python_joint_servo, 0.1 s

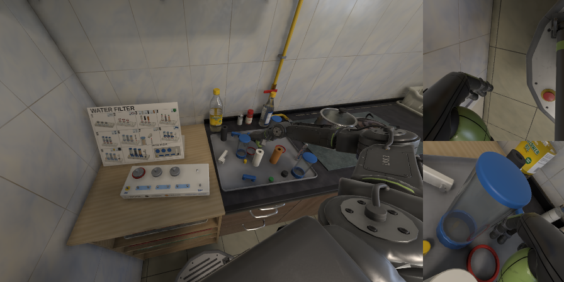R joints 62 76 -89 83 96 -26 -15, 483 -467 851, 0 -1 -100, 97 26 -1, 72, tips 15 3 125, 23 90 125, 6 90 125, -10 41 66, -21 39 60. L joints 23 28 -122 58 58 -36 102, 28 256 488, -76 -24 -61, -39 -59 71, 96, tips 15 12 123, 21 -106 124, 4 -106 125, -13 -107 122, -28 -104 102. Torso joints 472. Base. Head -25 45. Camera 95 -36 1443, 64 -30 -71, -42 -91 0
right.servo_j([1.075, 1.322, -1.558, 1.442, 1.669, -0.459, -0.256])
right.gripper.move(0.072)
right.move_thumb(0.015, 0.003, 0.125)
right.move_index(0.023, 0.090, 0.125)
right.move_middle(0.006, 0.090, 0.125)
right.move_ring(-0.010, 0.041, 0.066)
right.move_little(-0.021, 0.039, 0.060)
left.servo_j([0.409, 0.487, -2.127, 1.019, 1.021, -0.632, 1.787])
left.gripper.move(0.096)
left.move_thumb(0.015, 0.012, 0.123)
left.move_index(0.021, -0.106, 0.124)
left.move_middle(0.004, -0.106, 0.125)
left.move_ring(-0.013, -0.107, 0.122)
left.move_little(-0.028, -0.104, 0.102)
torso.move(0.472)
base.move(0.000, 0.000, 0.000)
head.move(-0.436, 0.785)

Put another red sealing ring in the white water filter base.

right.servo_j([1.062, 1.313, -1.558, 1.427, 1.681, -0.447, -0.270])
right.move_little(-0.022, 0.039, 0.060)
head.move(-0.434, 0.785)
